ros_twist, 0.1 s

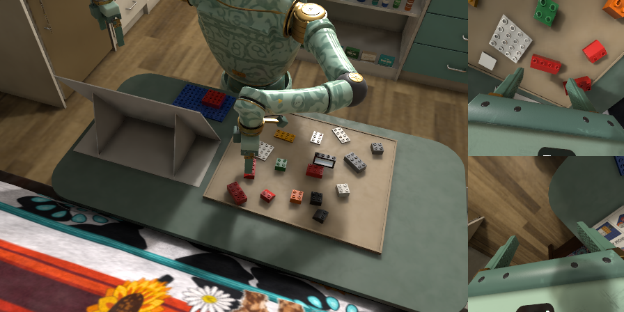R 455 -332 183, 0 0 -100, 35 94 0, 110. L 608 277 74, -1 0 -100, 89 46 -1, 80. Base. Camera 1272 590 957, -56 -31 -77, -50 87 2

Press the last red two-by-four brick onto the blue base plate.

right_twist: {linear: {x: 0.000, y: 0.000, z: 0.000}, angular: {x: 0.00, y: 0.00, z: 0.00}}
right_gripper: {position: 0.110}
left_twist: {linear: {x: 0.127, y: 0.032, z: -0.003}, angular: {x: 0.02, y: -0.01, z: 0.73}}
left_gripper: {position: 0.080}
cmd_vel: {linear: {x: 0.000, y: 0.000}, angular: {z: 0.00}}
